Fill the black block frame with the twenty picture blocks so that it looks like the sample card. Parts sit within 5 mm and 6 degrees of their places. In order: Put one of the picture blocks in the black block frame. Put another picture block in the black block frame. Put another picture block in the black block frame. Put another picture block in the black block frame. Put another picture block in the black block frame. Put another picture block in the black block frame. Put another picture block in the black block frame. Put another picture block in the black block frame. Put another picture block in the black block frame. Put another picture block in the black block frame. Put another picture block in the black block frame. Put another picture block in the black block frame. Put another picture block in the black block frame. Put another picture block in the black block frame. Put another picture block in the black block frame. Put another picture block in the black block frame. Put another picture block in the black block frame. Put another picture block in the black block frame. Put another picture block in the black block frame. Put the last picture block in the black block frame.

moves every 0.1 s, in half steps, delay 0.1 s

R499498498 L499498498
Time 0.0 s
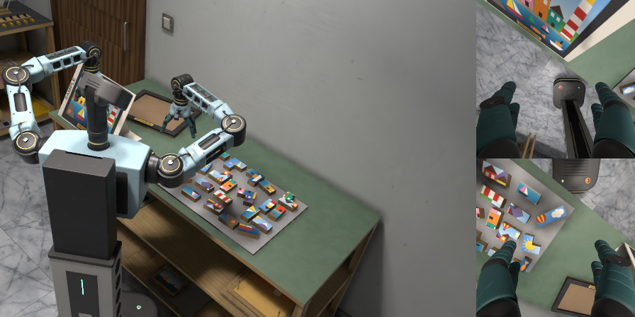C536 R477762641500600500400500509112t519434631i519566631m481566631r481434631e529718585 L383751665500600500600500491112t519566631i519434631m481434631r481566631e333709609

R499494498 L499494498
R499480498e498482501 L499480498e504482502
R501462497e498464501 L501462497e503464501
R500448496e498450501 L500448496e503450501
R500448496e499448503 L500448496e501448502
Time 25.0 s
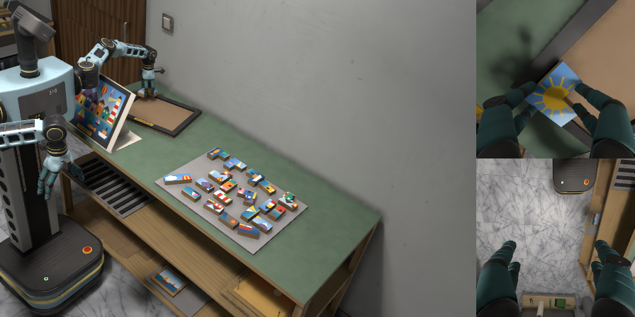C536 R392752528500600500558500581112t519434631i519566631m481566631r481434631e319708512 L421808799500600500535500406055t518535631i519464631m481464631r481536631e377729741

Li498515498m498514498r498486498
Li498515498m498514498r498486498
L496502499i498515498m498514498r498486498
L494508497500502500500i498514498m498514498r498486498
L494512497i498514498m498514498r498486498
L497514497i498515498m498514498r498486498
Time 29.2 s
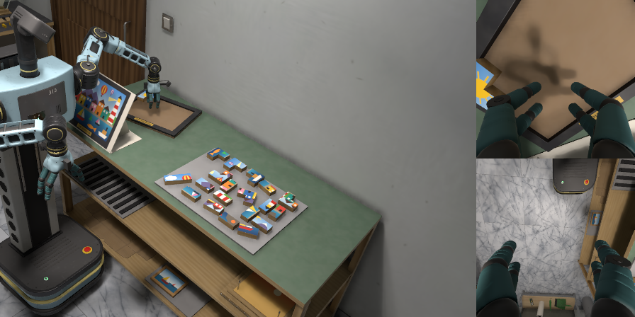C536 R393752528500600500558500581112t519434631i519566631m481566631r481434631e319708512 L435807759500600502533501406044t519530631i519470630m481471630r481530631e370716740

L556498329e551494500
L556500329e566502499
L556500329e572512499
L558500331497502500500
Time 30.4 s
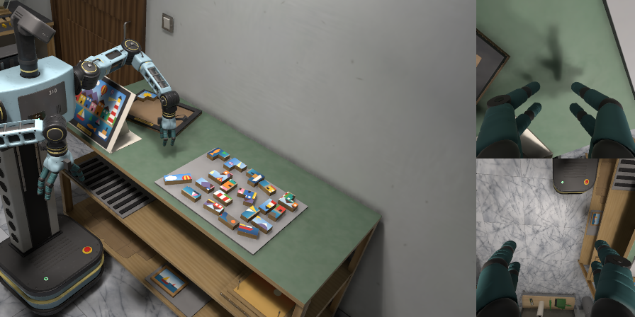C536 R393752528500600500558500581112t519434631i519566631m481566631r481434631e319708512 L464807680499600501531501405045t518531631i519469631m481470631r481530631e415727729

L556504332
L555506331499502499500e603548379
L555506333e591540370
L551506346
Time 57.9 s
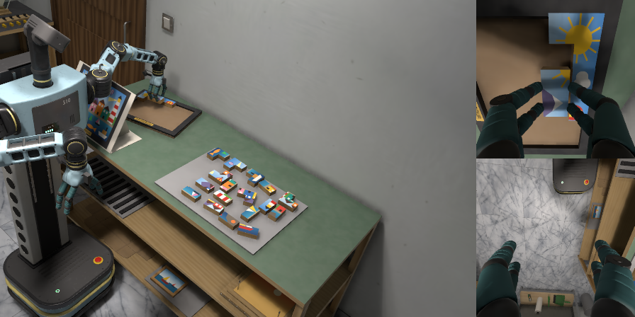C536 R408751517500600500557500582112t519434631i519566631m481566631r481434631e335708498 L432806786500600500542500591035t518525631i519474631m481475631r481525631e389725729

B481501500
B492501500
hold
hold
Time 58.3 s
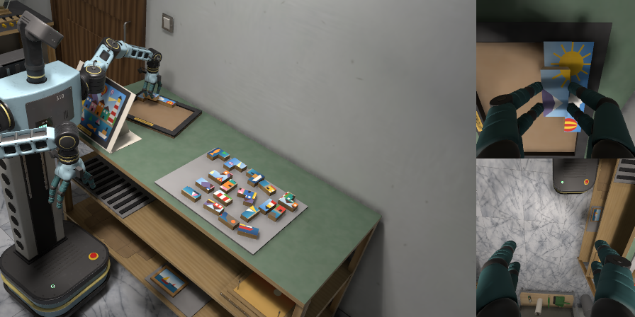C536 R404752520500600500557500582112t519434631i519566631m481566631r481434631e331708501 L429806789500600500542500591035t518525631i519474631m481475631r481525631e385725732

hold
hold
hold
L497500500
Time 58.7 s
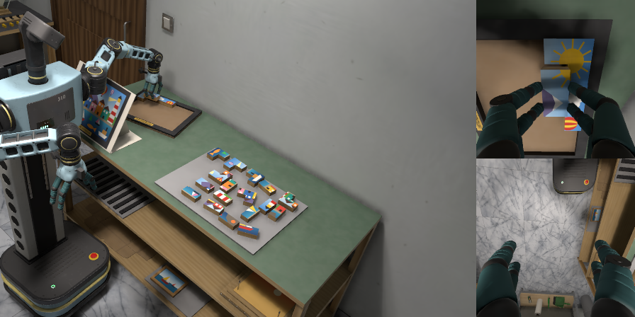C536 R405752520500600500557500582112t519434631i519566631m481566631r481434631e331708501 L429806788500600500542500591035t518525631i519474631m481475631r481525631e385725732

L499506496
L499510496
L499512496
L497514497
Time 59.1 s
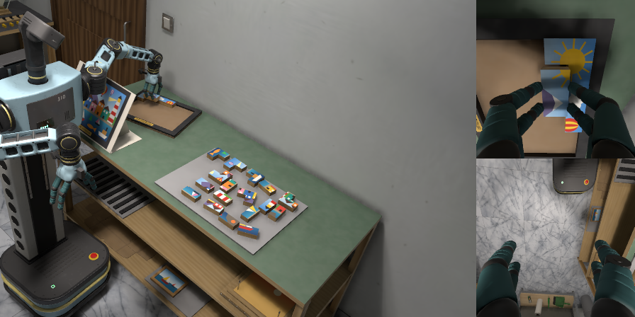C536 R405752520500600500557500582112t519434631i519566631m481566631r481434631e331708501 L429807788500600500542500591035t518525631i519474631m481475631r481525631e385726732

L499514499
L499514499
L499514499
L499514499
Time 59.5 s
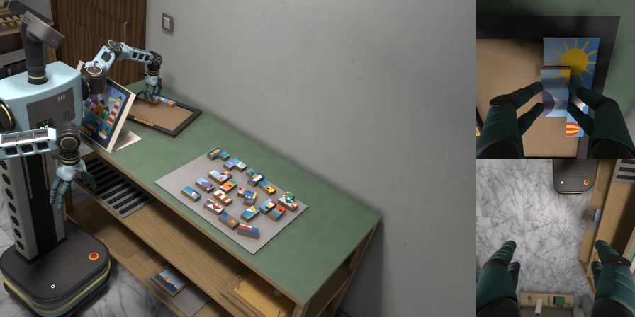C536 R405752520500600500557500582112t519434631i519566631m481566631r481434631e331708501 L429810788500600500542500591035t518525631i519474631m481475631r481525631e385727732

L497512500
L494508503
L493504507
hold
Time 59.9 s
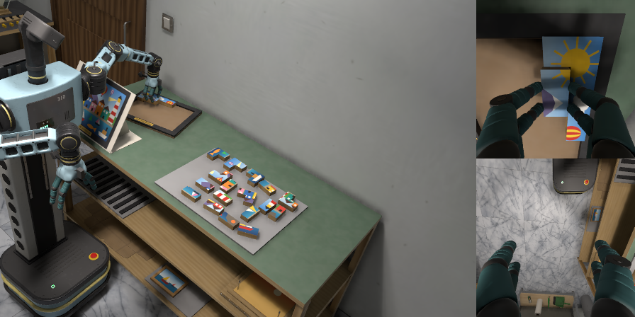C536 R405752520500600500557500582112t519434631i519566631m481566631r481434631e331708501 L429812788500600500542500591035t518525631i519474631m481474631r481525631e386728732

Lt500492498i500513497m500513497r500488497
Lt500497499i500505499m500505499r500495499
Lt500501500i500499500m500499500r500501500
Lt500503500i500497500m500497500r500503500
hold
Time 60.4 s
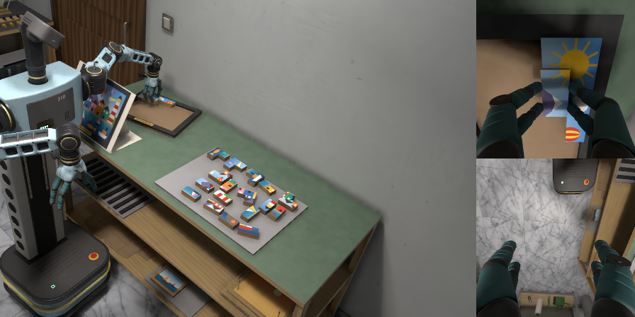C536 R405752520500600500557500582112t519434631i519566631m481566631r481434631e331708501 L429812789500600500542500591037t518526631i519473631m481473631r481526631e386729732

Lr500502500
Li500500499
Lt500501500i500501500
Li500500501r500501500
Lt500501500
Li500499500
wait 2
L499492499
L500484497t500502500i500499500m500498500r500502500
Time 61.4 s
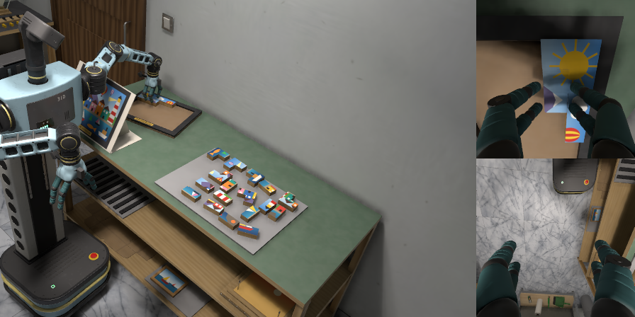C536 R405752520500600500557500582112t519434631i519566631m481566631r481434631e331708501 L429812789500600500542500591042t518529631i519471631m481471631r481529631e386728732

L506480483
L514480465500502500500
L528482434500504500500
L545484405
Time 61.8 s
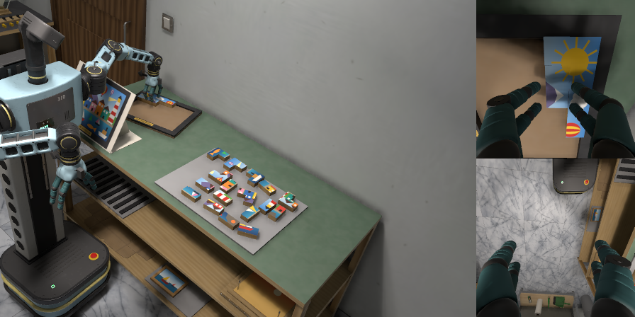C536 R405752520500600500557500582112t519434631i519566631m481566631r481434631e331708501 L431809785500600500543500590044t518530631i519470631m481470631r481530631e384724732

L558486375499506499500e482452495
L569488355499508499500e492454494
L574490343499508499500e503462494
L577490338497508500500e520466495
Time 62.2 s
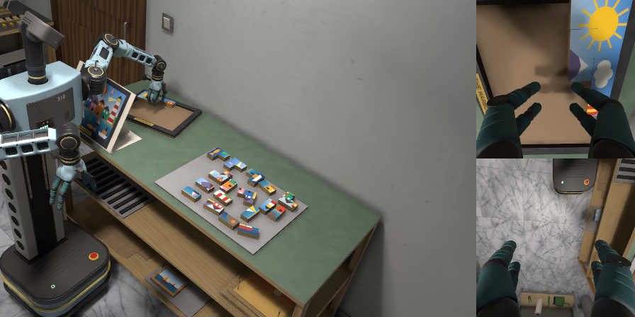C536 R405752520500600500557500582112t519434631i519566631m481566631r481434631e331708501 L440807768500600501545499589044t518531631i519470631m481470631r481530631e382716731

L576492336497508500500e533478497
L576494333497508500500
L576496333497508500500
L577498335499508499500
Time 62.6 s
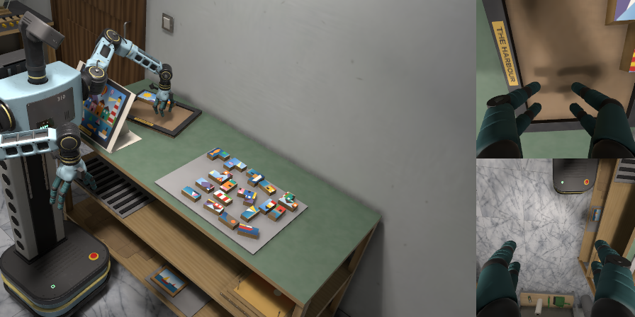C536 R405752520500600500557500582112t519434631i519566631m481566631r481434631e331708501 L452806743500600501549499587044t518531631i519470631m481470631r481530631e388713730

L576498336499508499500e572516495
L576500336499508499500
L576498336497508500500
L576498336497508500500
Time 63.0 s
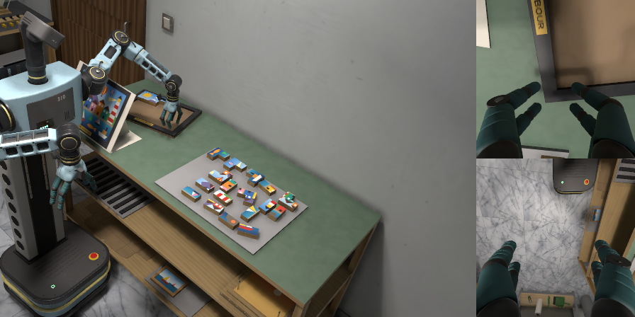C536 R405752520500600500557500582112t519434631i519566631m481566631r481434631e331708501 L465806717500600501553500585044t518531631i519470631m481470631r481530631e401715729

L576498336499508499500
L576500336499508499500
L576500336499508499500
L575502338499508499500
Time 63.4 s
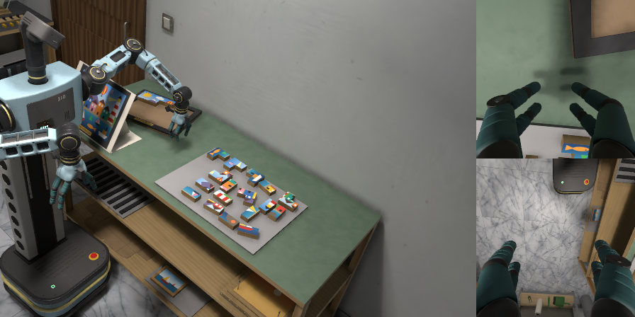C536 R405752520500600500557500582112t519434631i519566631m481566631r481434631e331708501 L478806692499600500556500583044t518531631i519470631m481470631r481530631e418722724

L575502338499508499500
L576504336499508499500
L576504336
L576504336500508497500e598552379
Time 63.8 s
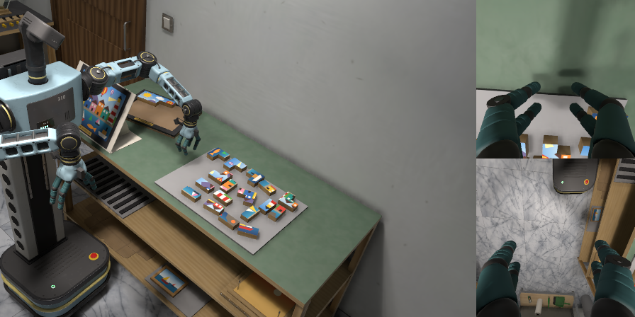C536 R405752520500600500557500582112t519434631i519566631m481566631r481434631e331708501 L490807667499600500560501580044t518531631i519470631m481470631r481530631e435733711

L576504336500508497500e590548362
L576504339500508497500e579536351
L569504352500508497500
L558508370
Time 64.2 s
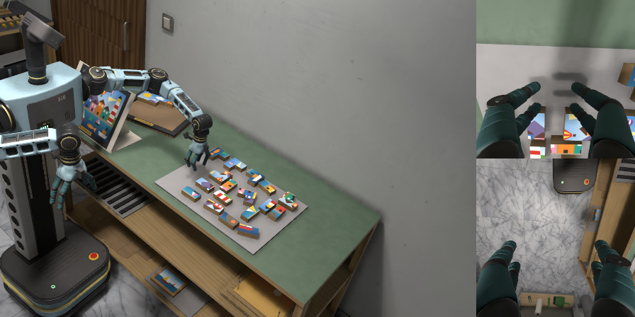C536 R405752520500600500557500582112t519434631i519566631m481566631r481434631e331708501 L504809639498600500563501578044t518531631i519470631m481470631r481530631e448739689

L546506401
L531508431500504497500
L518504461
hold
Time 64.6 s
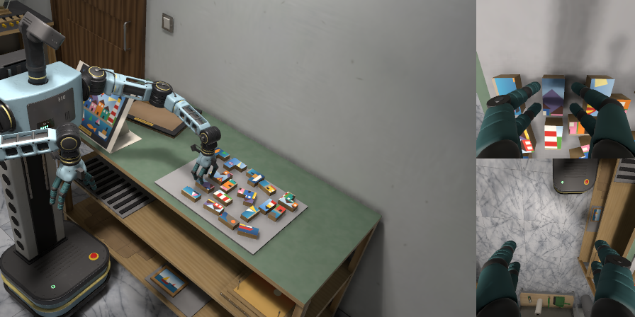C536 R405752519500600500557500582112t519434631i519566631m481566631r481434631e331708501 L510810625498600500565501576044t518531631i519470631m481470631r481530631e452742673

hold
L500500500500500497500
hold
hold
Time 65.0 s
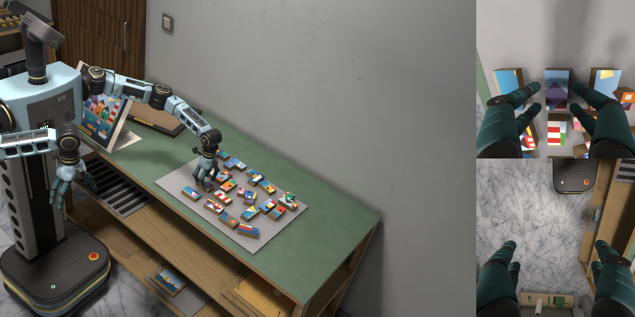C536 R405752520500600500557500582112t519434631i519566631m481566631r481434631e331708501 L511810624499600500565500576044t518531631i519470631m481470631r481530631e452742672

hold
L499502501
L500506503
L500512503
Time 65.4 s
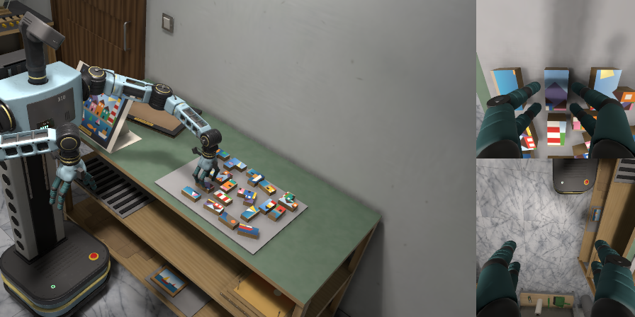C536 R405752519500600500557500582112t519434631i519566631m481566631r481434631e331708501 L511811624500600500565500576044t518531631i519470631m481470631r481530631e452742672

L500514503
L499514501
L497514500
L497514500
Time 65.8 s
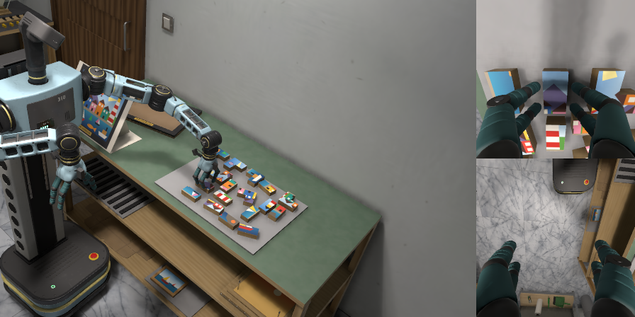C536 R405752519500600500557500582112t519434631i519566631m481566631r481434631e331708501 L511813625500600500565500576044t518531631i519470631m481470631r481530631e452743671

L497514500
L499512501
hold
hold
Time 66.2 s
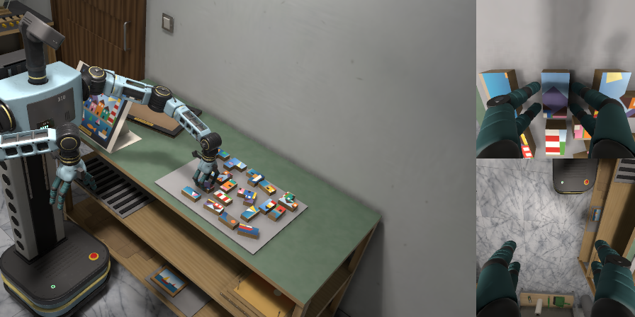C536 R405752519500600500557500582112t519434631i519566631m481566631r481434631e331708501 L512815625500600500565500576044t518531631i519470631m481470631r481530631e452744670

hold
Lt500491500i500509500m500509500r500491500
Lt500498500i500503500m500504500r500497500
Lt500499500m500502500
Lt500499500i500502500m500502500r500498500
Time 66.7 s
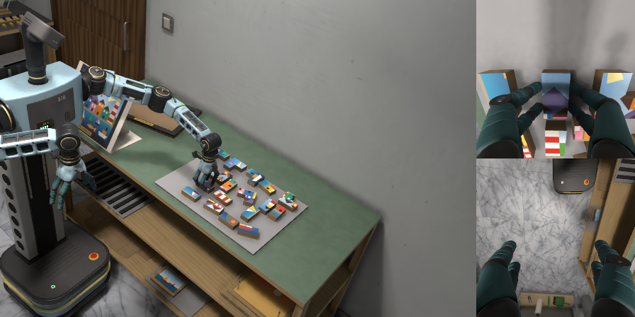C536 R405752519500600500557500582112t519434631i519566631m481566631r481434631e331708501 L512816625500600500565500576038t518527631i519473631m481473631r481527631e452744670

Lt500494499i500509498m500508498r500491498
Lt500490498i500514497m500514497r500486497
Lt500490498i500516496m500516496r500484496
Lr500485496
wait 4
L496498501
hold
hold
hold
L497486500
L497474500
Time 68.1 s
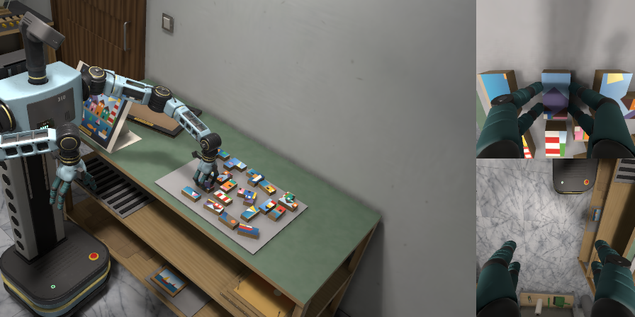C536 R405752519500600500557500582112t519434631i519566631m481566631r481434631e331708501 L511816625500600500565500576035t518526631i519475631m481475631r481525631e452744671

L499456501
L496444504
L491450517499504499500
L481462535500508500500
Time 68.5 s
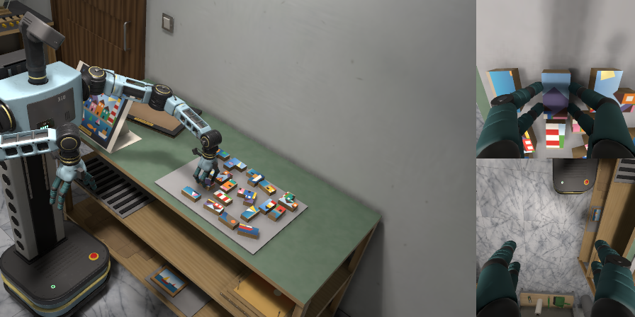C536 R405752519500600500557500582112t519434631i519566631m481566631r481434631e331708501 L511809625500600500565500576035t518526631i519475631m481475631r481525631e452741673

L467476567500516500500
L454484597500524500500
L440488626500530500500
L430490647500534503500
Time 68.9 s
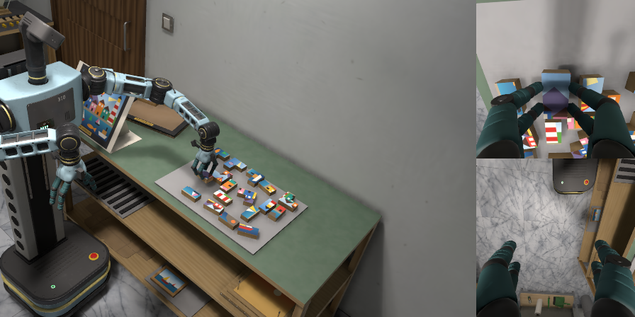C536 R405752519500600500557500582112t519434631i519566631m481566631r481434631e331708501 L507805635501600500572499570035t518526631i519475631m481475631r481525631e448738689

L424492658500538503500
L421494664500538503500
L421494664501540501500
L421496664501540501500
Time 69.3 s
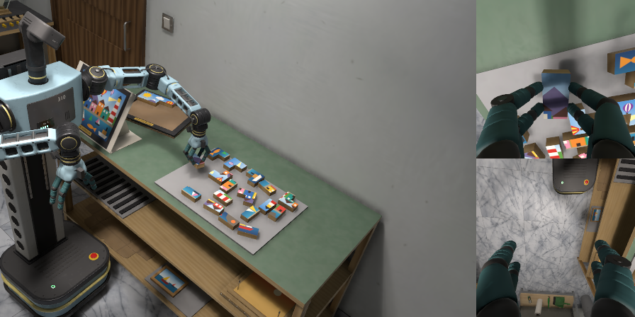C536 R405752520500600500557500582112t519434631i519566631m481566631r481434631e331708501 L496804659501600499584499554035t518526631i519475631m481475631r481525631e435732710

L420496665501540501500
L420498665500540503500e395446575
L420498665500538503500
L421498664500538503500
